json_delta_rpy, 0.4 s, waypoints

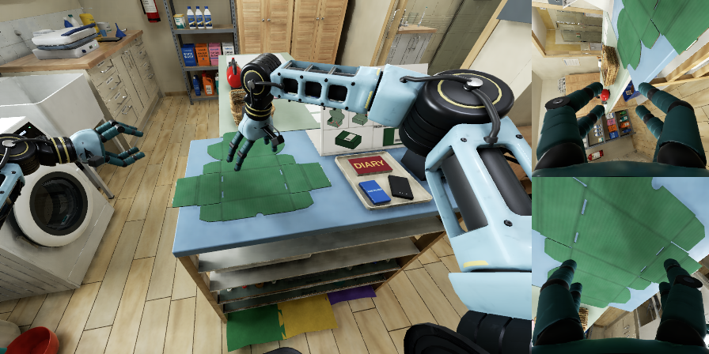R 584 -101 1009, 19 8 -98, -42 91 0, 112, tips 19 -66 131, 19 66 131, -19 66 131, -19 -66 131. L 686 216 1032, 54 -77 -34, -19 28 -94, 46, tips 19 31 131, 19 -31 131, -19 -31 131, -19 31 131. Base. Camera 134 -20 1355, 69 -18 -70, -25 -97 0

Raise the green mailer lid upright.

{"right": {"position": {"x": -5.0, "y": 0.3, "z": -71.9}, "rotation": {"roll": 0.2, "pitch": 0.0, "yaw": 0.0}, "thumb": {"thumb_x": 0.0, "thumb_y": 0.1, "thumb_z": 0.0}, "middle": {"middle_x": 0.0, "middle_y": -0.1, "middle_z": 0.0}, "ring": {"ring_x": 0.0, "ring_y": 0.1, "ring_z": 0.0}}, "left": {"position": {"x": -3.6, "y": 0.0, "z": -57.0}, "thumb": {"thumb_x": 0.0, "thumb_y": -0.8, "thumb_z": 0.1}, "index": {"index_x": 0.0, "index_y": 0.0, "index_z": 0.1}, "middle": {"middle_x": 0.0, "middle_y": 0.0, "middle_z": 0.1}, "ring": {"ring_x": 0.0, "ring_y": 0.0, "ring_z": 0.1}}}
